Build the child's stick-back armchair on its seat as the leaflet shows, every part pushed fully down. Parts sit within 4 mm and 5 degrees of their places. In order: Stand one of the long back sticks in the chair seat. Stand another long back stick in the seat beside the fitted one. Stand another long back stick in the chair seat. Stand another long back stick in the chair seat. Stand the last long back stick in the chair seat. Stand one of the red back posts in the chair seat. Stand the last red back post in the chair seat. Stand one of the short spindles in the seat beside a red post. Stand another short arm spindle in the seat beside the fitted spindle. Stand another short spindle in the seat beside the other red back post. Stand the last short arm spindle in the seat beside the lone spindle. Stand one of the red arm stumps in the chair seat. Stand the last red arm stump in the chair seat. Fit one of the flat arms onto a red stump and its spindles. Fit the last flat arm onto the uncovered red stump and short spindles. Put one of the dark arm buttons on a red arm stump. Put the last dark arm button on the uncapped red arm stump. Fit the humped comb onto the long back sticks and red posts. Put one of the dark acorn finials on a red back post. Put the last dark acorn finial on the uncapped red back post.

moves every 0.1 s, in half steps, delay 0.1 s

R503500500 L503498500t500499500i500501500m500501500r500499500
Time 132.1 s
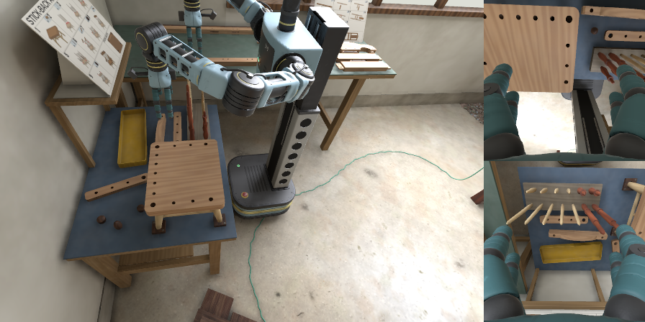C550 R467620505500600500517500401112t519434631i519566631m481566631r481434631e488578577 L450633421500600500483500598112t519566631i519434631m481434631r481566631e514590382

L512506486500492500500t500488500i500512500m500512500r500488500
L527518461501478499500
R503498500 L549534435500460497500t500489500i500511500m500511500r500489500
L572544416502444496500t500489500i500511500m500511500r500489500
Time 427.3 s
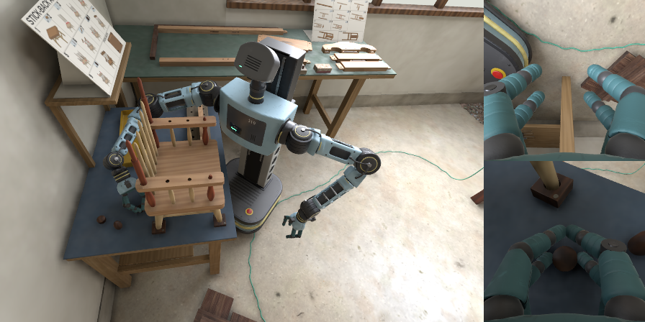C550 R418733373549564440423500437000t519496632i519508632m481522631r481479631e417682476 L591785374480598497517500402049t519533631i519467631m481467631r481533631e645673401

Rt500504498
Rt500503499i500495498
Ri500496498
hold
Rt500503498
R500484503
R500458503
R492444521500512500500
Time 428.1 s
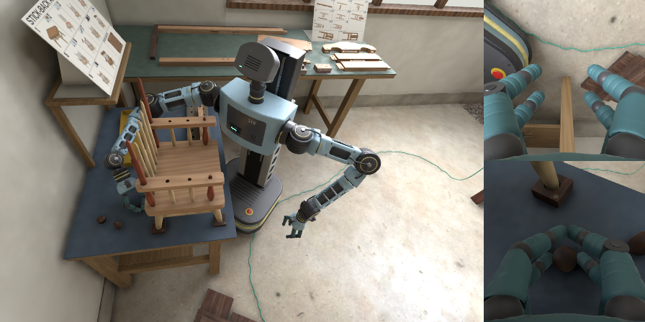C550 R418732373549564440423500437000t519497631i519509631m481521631r481479631e417682476 L591785374480598497517500402049t519533631i519467631m481467631r481533631e645673401

R477450554501534501500e485460593
R464464591500554500500i500496498e489456638
R455472619500568500500t500502499
R453470631499570499500
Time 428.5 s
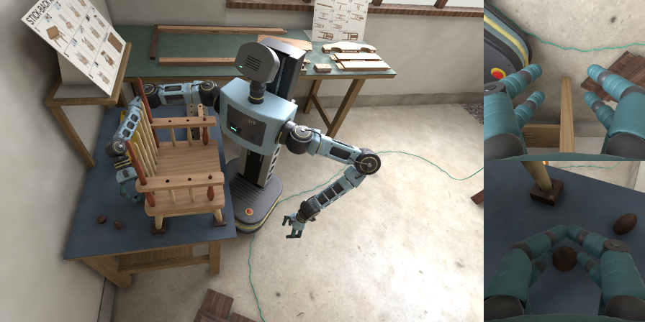C550 R413725381535565432412499453000t519496631i519509631m481521631r481479631e414676488 L591785374480598497517500402049t519533631i519467631m481467631r481533631e645673401

R454466636499566499500
R460460636499558499500
R464452635499552499500
R471440631499546499500
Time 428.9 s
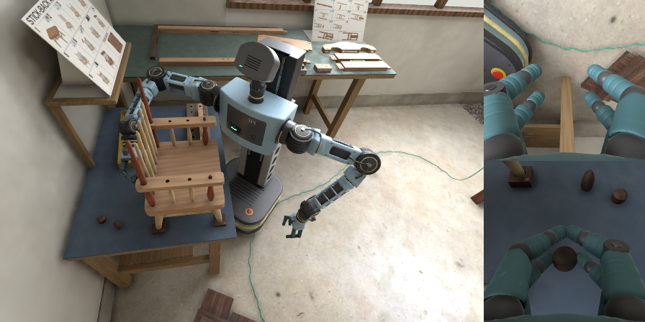C550 R405719403508564423401499489000t519496631i519509631m481521631r481479631e419670515 L591785375480598497517500402049t519533631i519467631m481467631r481533631e645673400

R480426625501540499500
R492412617501534499500e584494602
R506400606501528499500i500497499e585500588
R519388591500522500500e580506571
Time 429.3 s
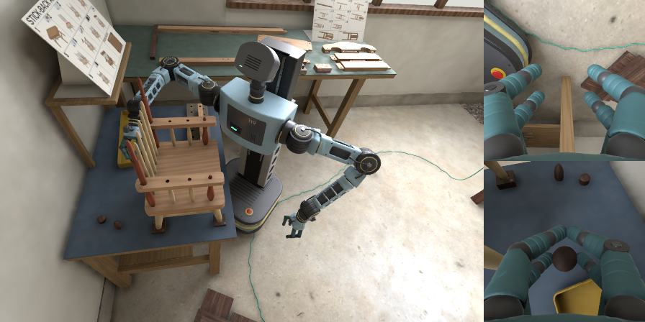C550 R402707423491563423401500512000t519496631i519509631m481521631r481479631e432667535 L591785374480598496517500402049t519533631i519467631m481467631r481533631e645673400

R534380578503516500500
R546376561503510500500
R556374549503506500500
R565372538t500502499
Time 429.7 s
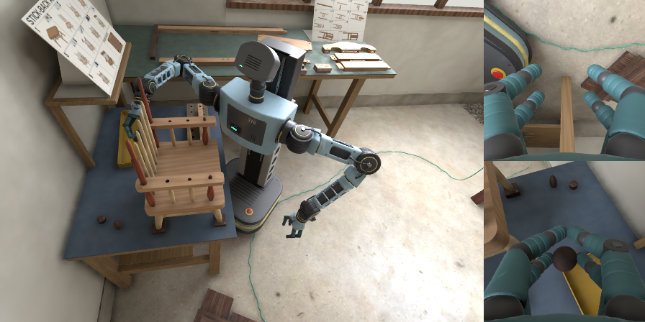C550 R407688436483563425402499522000t519496631i519509631m481521631r481479631e444668546 L591785375480598496517500402049t519533631i519467631m481467631r481533631e645673400

R573372528501498499500e494508497
R577374518501494499500i500497498e474504486
R582376509501492499500e454496469
R586378502500490500500e435488451
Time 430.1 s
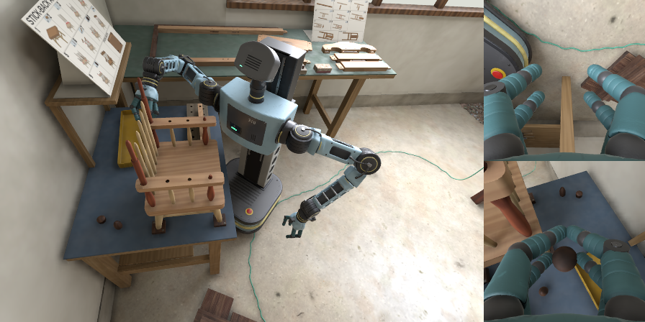C550 R419667441482564425402499522000t519496631i519509630m481521631r481479631e446669547 L591785375480598496517500402049t519533631i519467631m481467631r481533631e645673400

R591380492500488500500e422478434
R595386482500488500500
R600392470501488499500
R605400457500488497500
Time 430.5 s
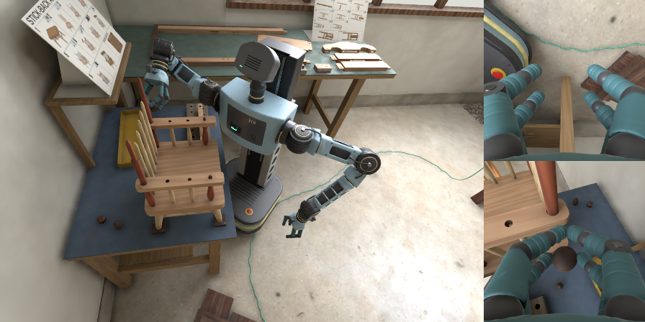C550 R434648439486564424402499518000t519496630i519509630m481521631r481479631e434666538 L591785375480598496517500402049t519533631i519467631m481467631r481533631e645673400

R607410441
R607424427e436418317
R608438413e467408323
R605454402500500500500
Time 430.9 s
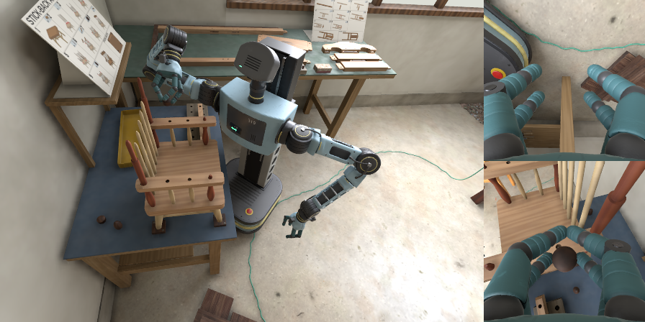C550 R450634430489564424401500514000t519496630i519509630m481521631r481479631e419656512 L591785374480598496517500402049t519533631i519467631m481467631r481533631e645673400

R601468392500506500500
R595484384499512501500
R588498377499520501500
R581510373499526501500
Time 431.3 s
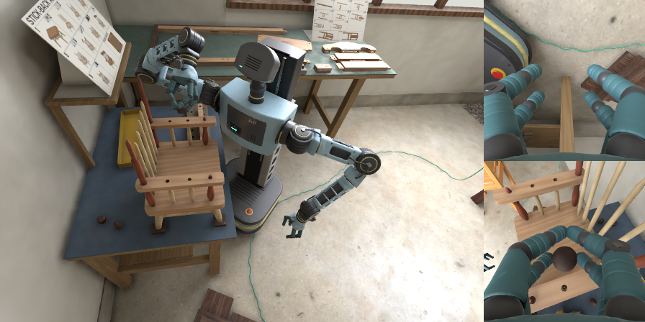C550 R466629412486564425402500518000t519496630i519509630m481521631r481479631e419641486 L591785374480598497517500402049t519533631i519467631m481467631r481533631e645673400

R577520371499528501500
R571526368499532501500
R567532367499534501500
R564534366499542501500e610450398
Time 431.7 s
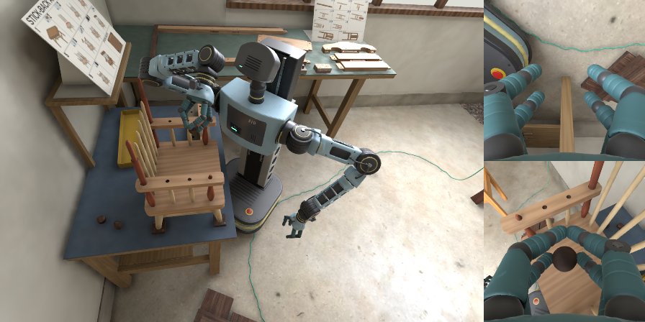C550 R478632391473565429406500535000t519496630i519509630m481521631r481479631e430631465 L591785374480598497517500402049t519533631i519467631m481467631r481533631e645673400

R563534365499552501500e634450403
R561530372499562501500e660452411
R556522385497568503500e681466416
R547522412496560501500e661484435
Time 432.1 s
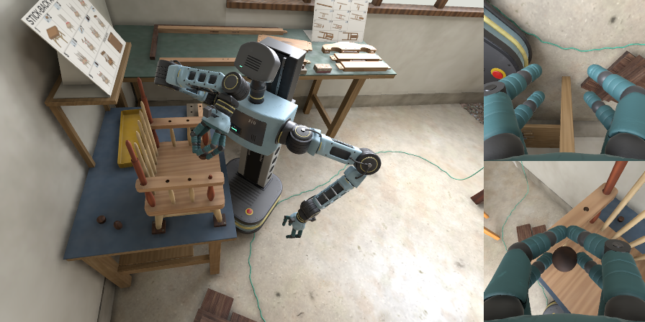C550 R487638369454565440421499561000t519496630i519509630m481521631r481479631e450623448 L591785374480598497517500402049t519533631i519467631m481467631r481533631e645673400

R530532447496540501500e607494463
R515534478496520501500e553498486
R504526496
hold
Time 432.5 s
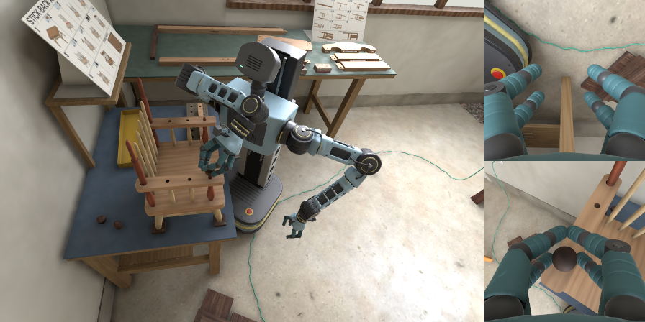C550 R491642360441564451437500577000t519496630i519509630m481521631r481479631e471621441 L591785374480598497517500401049t519533631i519467631m481467631r481533631e645673400

hold
hold
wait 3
R498498504
hold
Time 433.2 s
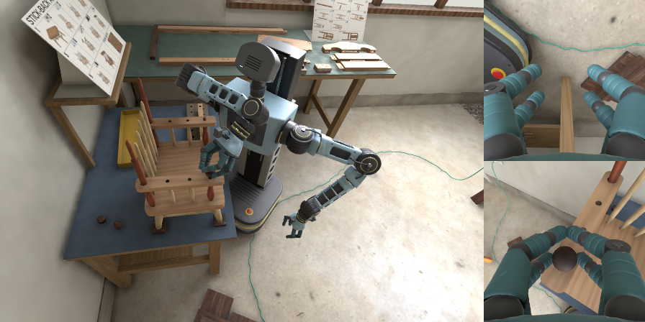C550 R492643360440564451437500577000t519496630i519509630m481521631r481479631e471621441 L591785374480598497517500402049t519533631i519467631m481467631r481533631e645673400

hold
hold
hold
hold
Ri500496499
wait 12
R500504503
R500510503
R500512503
R500510503
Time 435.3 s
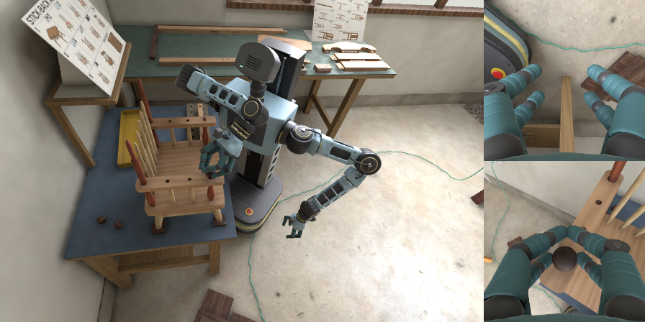C550 R492644360440564451437500577000t519496631i519509630m481521631r481479631e471621441 L591785374479598497517500402049t519533631i519467631m481467631r481533631e645673400

R500508503
R500506503i500497499
R500506503
R500506503
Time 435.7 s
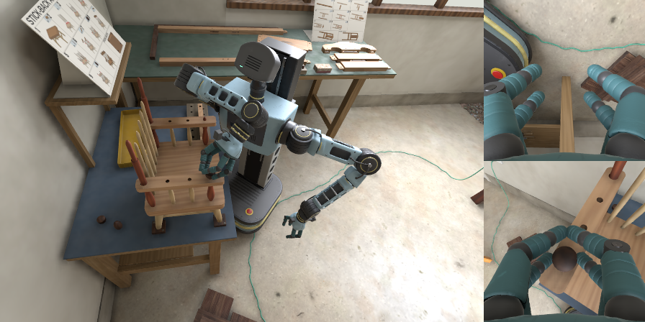C550 R492646360440564451437500577000t519496631i519509631m481521631r481479631e471621440 L591785374479598497517500402049t519533631i519467631m481467631r481533631e645673400

R500506503
R500506503
R500508503
R500508503
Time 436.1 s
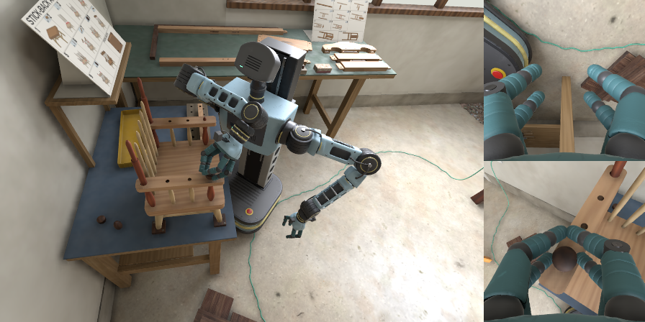C550 R492647360440564451437500577000t519496631i519509631m481521631r481479631e470621440 L591785374479598497517500402049t519533631i519467631m481467631r481533631e645673400

R500510503
R500508503
R500506503
hold
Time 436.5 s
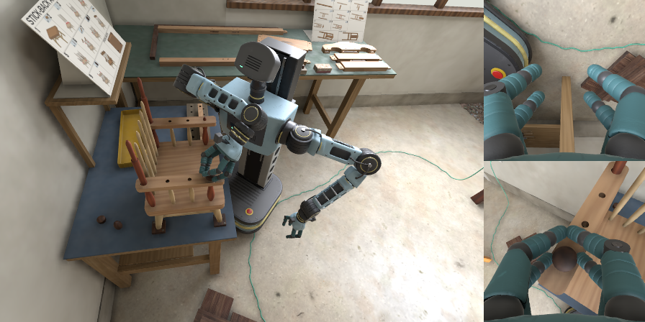C550 R492649360440564451437500577000t519496631i519509631m481521631r481479631e470622440 L591785374480598497517500402049t519533631i519467631m481467631r481533631e645673400

hold
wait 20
Rt500498500i500500499m500497499r500503499
Rt500485502i500511501m500503500r500497500
Rt500477501i500522501m500510500r500490500
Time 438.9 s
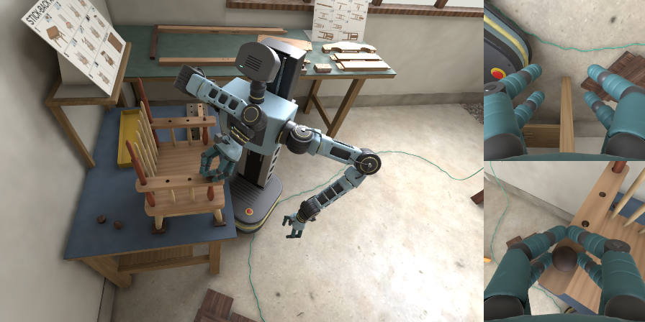C550 R492649360440564451437500577000t519495631i519510630m481522631r481479631e470622440 L591785374479598497517500402049t519533631i519467631m481467631r481533631e645673400

Rt500476500i500523501m500511500r500489500
Rt500482499m500509500r500491500
Rt500491499
hold
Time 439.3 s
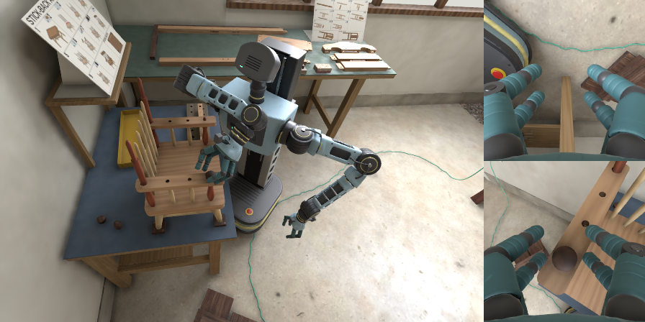C550 R492649360440564451437500577048t519468631i519532632m481532631r481469631e470622440 L591785374480598497517500402049t519533631i519467631m481467631r481533631e645673400

Ri500501500
R503484506i500499499
R509458513i500499500
R511432517501496499500
R508416523503490497500
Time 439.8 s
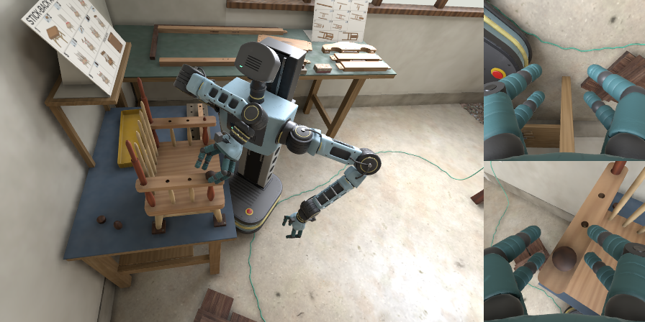C550 R492647360440564451437500577051t519466631i519533631m481533631r481467631e470621440 L591785374480598497517500402049t519533631i519467631m481467631r481533631e645673400

R486412526506484495500
R464412531506478492500
R431414534507476490500
R405418539512474489500
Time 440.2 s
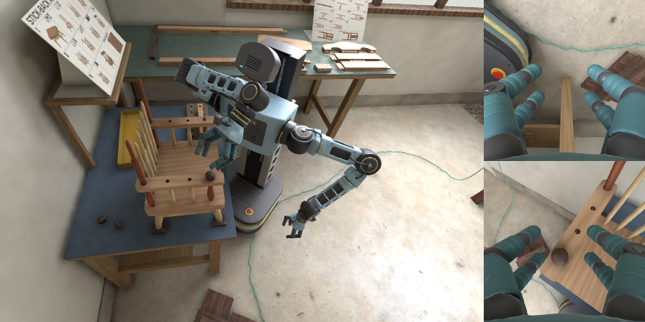C550 R492633364446567449431500572051t519466631i519533631m481533631r481467631e469617444 L591785374479598497517500402049t519533631i519467631m481467631r481533631e645673400

R385426541512476489500
R374434541512478489500
R368444543510482490500
R364452545509484495500
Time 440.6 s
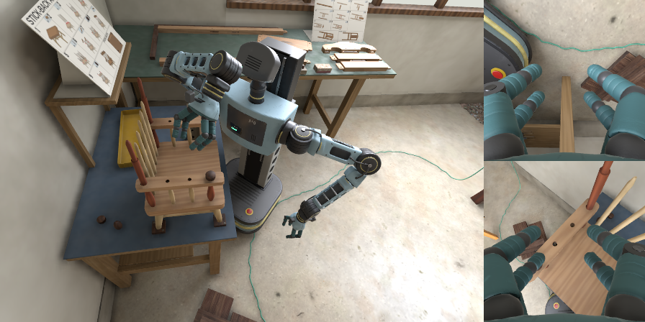C550 R475621369458573446421500562051t519466631i519533631m481533631r481467631e456616452 L591785374479598497517500402049t519533631i519467631m481467631r481533631e645673400

R363462546507488496500
R361468547504490499500
R360476549501492499500
R360482552499492501500
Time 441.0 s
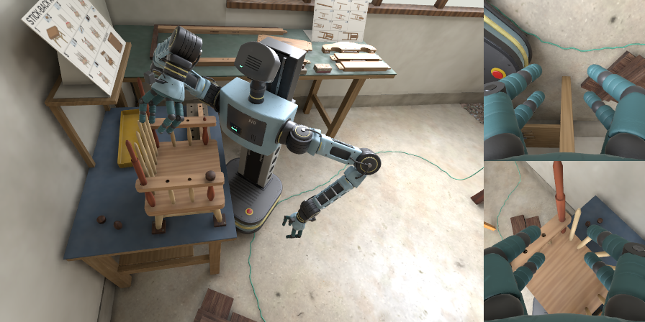C550 R453614376465577447417500555051t519466631i519533631m481533631r481467631e445618460 L591785374479598497517500402049t519533631i519467631m481467631r481533631e645673400

R361492556496492504500
R361500559491492505500
R366512562490492507500
R370522566486492508500
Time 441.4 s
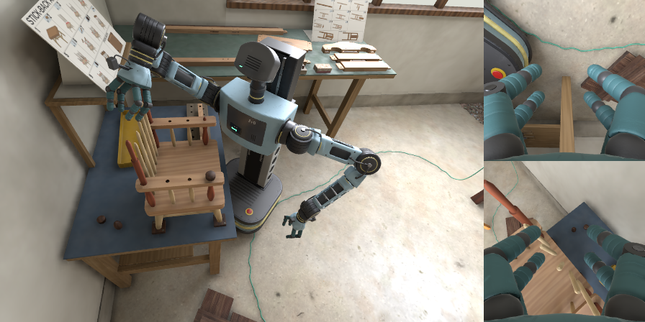C550 R430612384467575443414500551051t519466631i519533631m481533631r481467631e434623469 L591785374479598497517500402049t519533631i519467631m481467631r481533631e645673400

R387536567484492509500
R407552565484494509500
R431572558484494509500e453578602
R456592552484492509500
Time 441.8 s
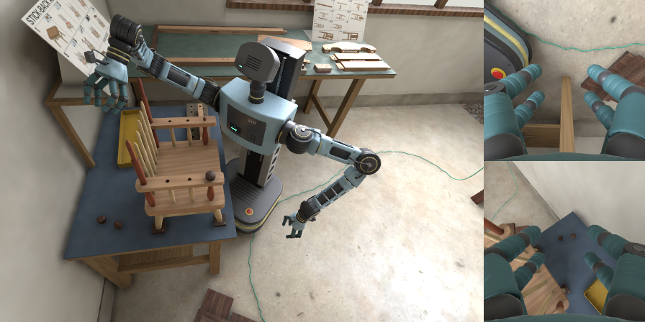C550 R411617394466569436411500547051t519466631i519533631m481533631r481467631e423634483 L591785374479598497517500402049t519533631i519467631m481467631r481533631e645673400

R476612542481490509500
R490630531478488509500
R499642517476486509500
R503648506474484510500
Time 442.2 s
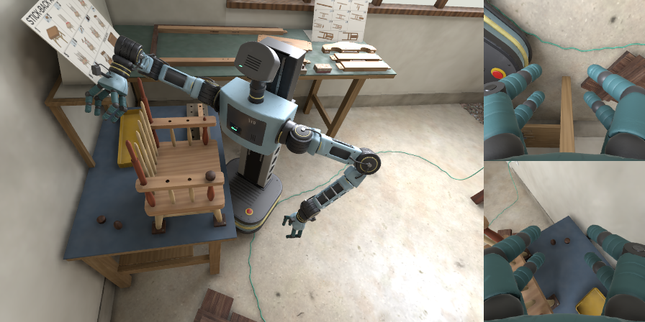C550 R404634401465559427409499543051t519466631i519533631m481533631r481467631e418649501 L591785375479598497517500402049t519533631i519467631m481467631r481533631e645673400

R502648496476484509500
R499648487477482508500
R496648481480482505500
R492648474484480504500
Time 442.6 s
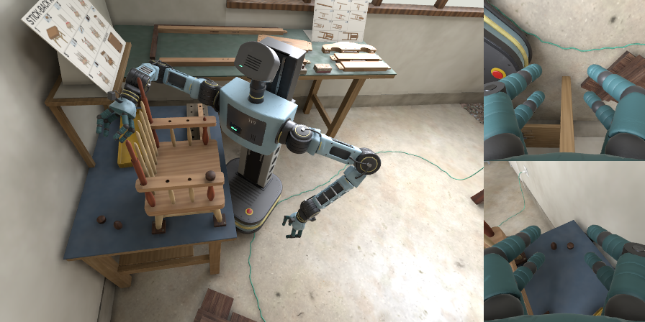C550 R404658401469546417406499535051t519466631i519533631m481533631r481467631e420662517 L591785375480598497517500402049t519533631i519467631m481467631r481533631e645673400

R490646469489480502500
R489644461494480500500
R487642457501480499500
R488640451511482498500
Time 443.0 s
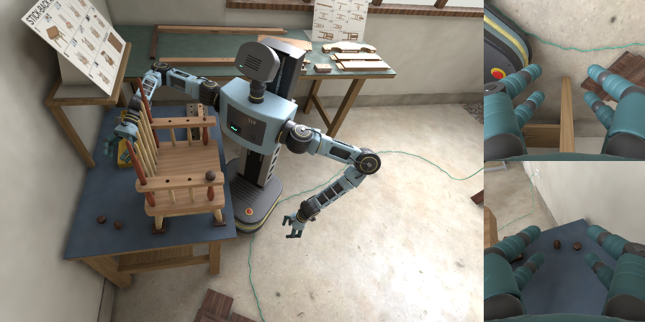C550 R403681396477539411403500525051t519466631i519533631m481533631r481467631e422667521 L591785375480598497517500401049t519533631i519467631m481467631r481533631e645673400

R488634449521484497500e471504428 Le501500499
R486628444531486495500
R486612447538488494500
R486592453540490496500
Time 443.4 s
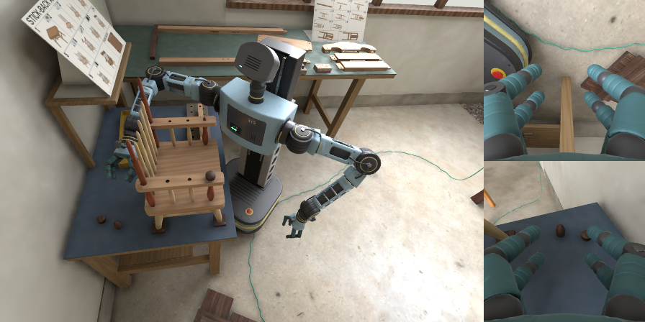C550 R401704387487547413401500515051t519466631i519533631m481533631r481467631e417668511 L591785374480598497517500401049t519533631i519467631m481467631r481533631e645673400

R490562466533492497500
R495534480
hold
hold
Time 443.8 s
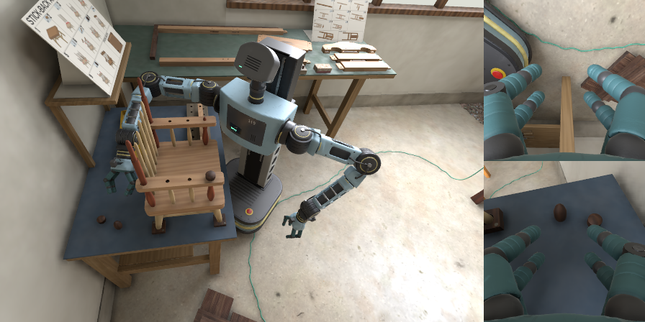C550 R399717381493563423400500510051t519466631i519533631m481533631r481467631e415668498 L591785374480598497517500401049t519533631i519467631m481467631r481533631e645673400

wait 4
R500498500
hold
hold
hold
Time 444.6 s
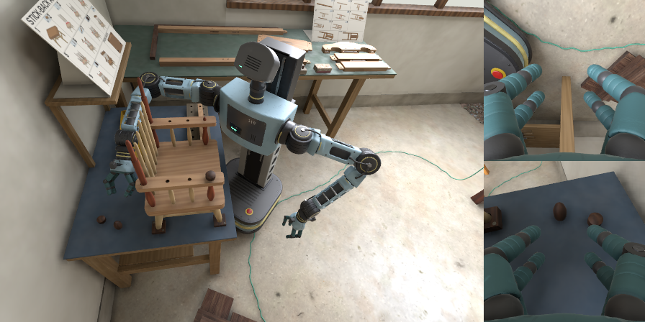C550 R399717381493564423400500509051t519466631i519533631m481533631r481467631e414668497 L591785374480598497517500402049t519533631i519467631m481467631r481533631e645673400

R484502485
R466506466
R444514443
R430518428
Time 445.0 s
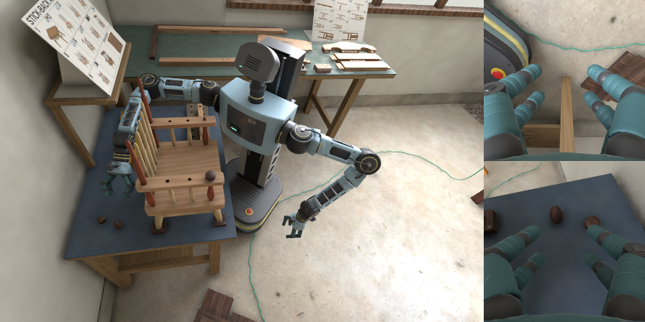C550 R396718377493564423400500509051t519466631i519533631m481533631r481467631e414668495 L591785375480598497517500402049t519533631i519467631m481467631r481533631e645673400

R422518422500502500500
R423518424
R443524441
R463528461
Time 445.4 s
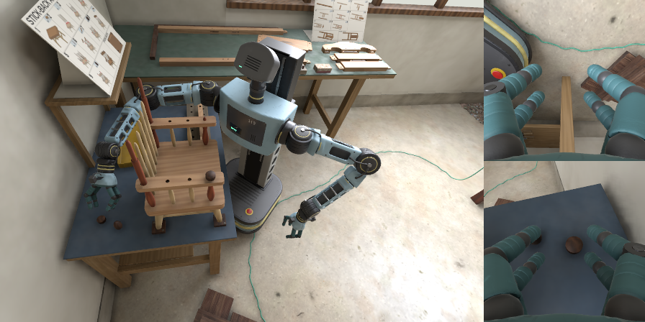C550 R384721365493564424400501509051t519466631i519533631m481533631r481467631e415672479 L591785374480598497517500402049t519533631i519467631m481467631r481533631e645673400

R482522481
R493512493
hold
hold
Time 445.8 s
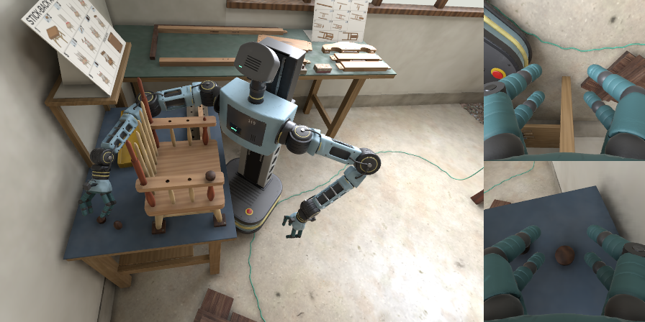C550 R381724361493564424400500510051t519466631i519533631m481533631r481467631e416675472 L591785374480598497517500402049t519533631i519467631m481467631r481533631e645673400

hold
R499518496
R499536490
R498550486
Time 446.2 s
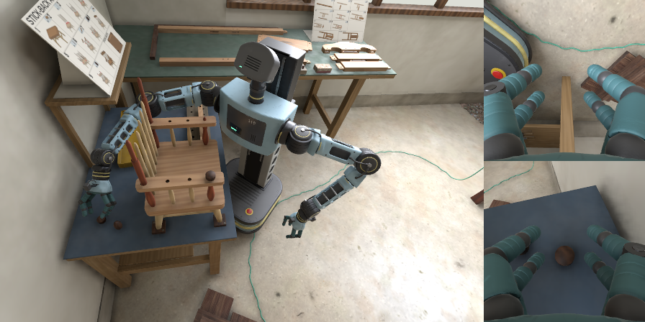C550 R381726361492564424401500510051t519466631i519533631m481533631r481467631e417676471 L591785374480598497517500402049t519533631i519467631m481467631r481533631e645673400

R498548486
R497534491
hold
hold
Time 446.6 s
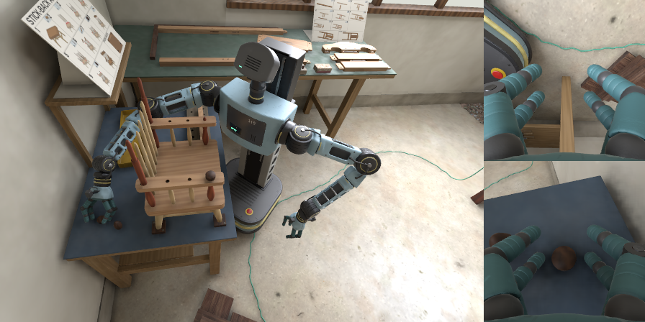C550 R380733358493564424401500510051t519466631i519533631m481533631r481467631e419680467 L591785374480598497517500402049t519533631i519467631m481467631r481533631e645673400

Rt500505500i500495500m500495500r500505500
hold
Rt500505500i500494500m500495500r500505500
Rt500505500i500494500m500495500r500505500
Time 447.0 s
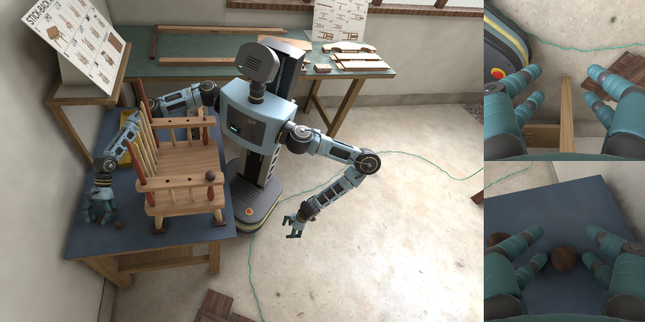C550 R380733358492564424401500510043t519470631i519529631m481530631r481471631e419681467 L591785374480598497517500402049t519533631i519467631m481467631r481533631e645673400

Rt500505500i500494500m500495500r500505500
Rt500505500i500494500m500495500r500505500
Rt500505500i500494500m500495500r500505500
Rt500505500i500494500m500495500r500505500
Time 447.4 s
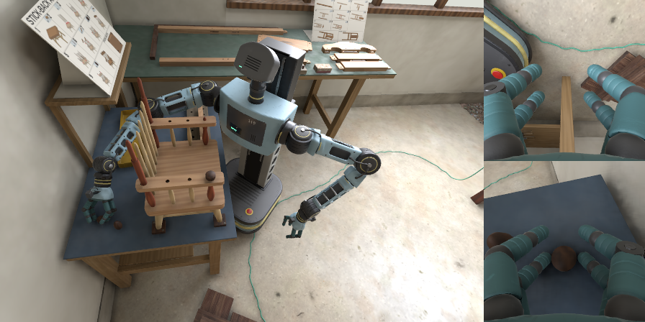C550 R380733358492564424401500510030t519476631i519523631m481524631r481476631e419681467 L591785374480598497517500402049t519533631i519467631m481467631r481533631e645673400

Rt500505500i500494500m500495500r500505500
Rt500505500i500494500m500499500r500500501
Rt500505500i500494500r500499500
Rt500505500i500494499
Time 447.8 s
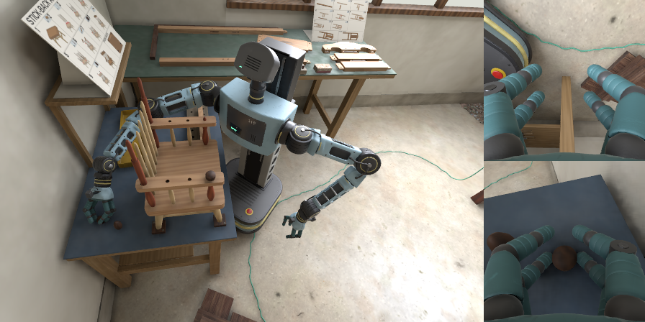C550 R380733358492564424401500510017t519483631i519516631m481522631r481478632e419681467 L591785374480598497517500402049t519533631i519467631m481467631r481533631e645673400

Rt500505500i500494499r500500499
Rt500505501i500494500
Rt500505500
Rt500505500i500496500
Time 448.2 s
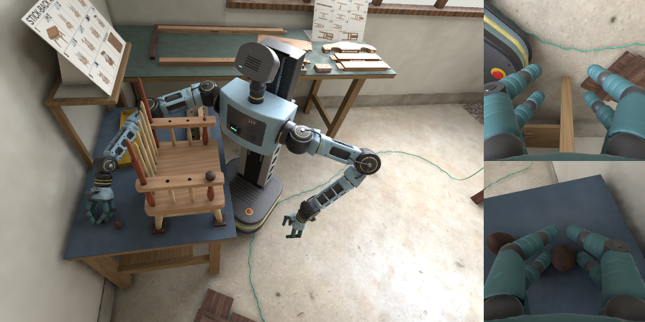C550 R380733358492564424401500510004t519489631i519509631m481522631r481477631e419681467 L591785374480598497517500402049t519533631i519467631m481467631r481533631e645673400

Rt500506500i500496500
Rt500502499i500496498m500495499r500504499
Rt500508495i500487493m500484495r500515495
Rt500509494i500484491m500481493r500518494
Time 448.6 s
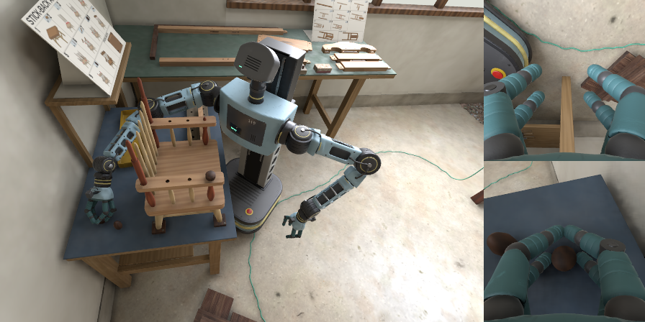C550 R380733358492564424401500510000t519493631i519506631m481521631r481478631e419681467 L591785374480598497517500402049t519533631i519467631m481467631r481533631e645673400

Rt500503499i500495498m500493498r500507499
Rt500501500i500498499m500496499r500504499
Rt500500499
Rt500501499m500496499
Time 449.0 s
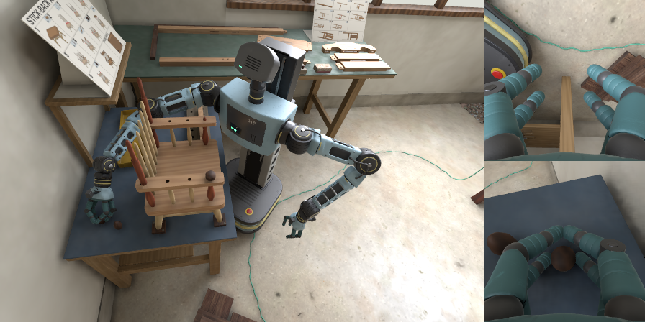C550 R380733358492564424401500510000t519493631i519506630m481520631r481478631e419681467 L591785374480598497517500402049t519533631i519467631m481467631r481533631e645673400

hold
hold
hold
hold
hold
Ri500497499
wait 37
R501472501
R501448507500498500500
R509438539500488500500e481466547
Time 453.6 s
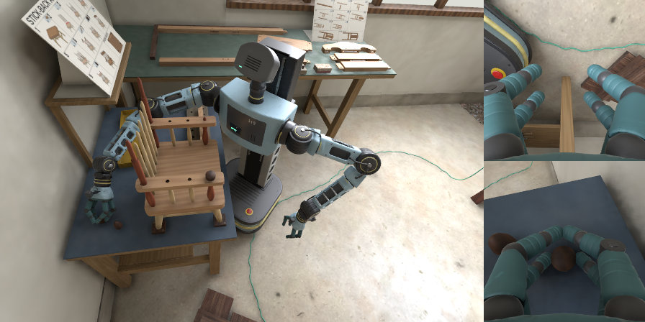C550 R380732358492564424401500510000t519492630i519505630m481520631r481478631e419680467 L591785374480598497517500402049t519533631i519467631m481467631r481533631e645673400

R516446576500476500500
R526462613500468500500
R531472633500466500500
R536476641500470500500
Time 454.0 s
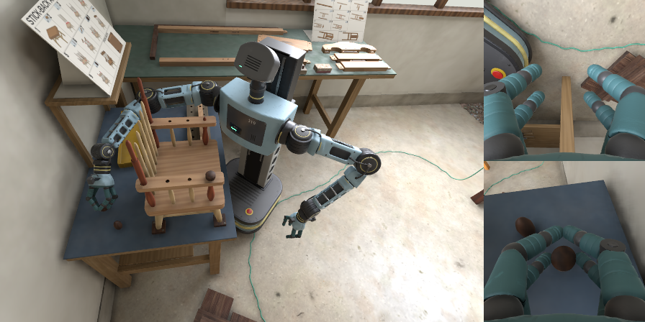C550 R383724370501564423400499499000t519492630i519505630m481520631r481478631e415676478 L591785374480598497517500401049t519533631i519467631m481467631r481533631e645672400

R537476643500472500500
R542476642500476497500
R546474640500480497500
R550472639500484497500
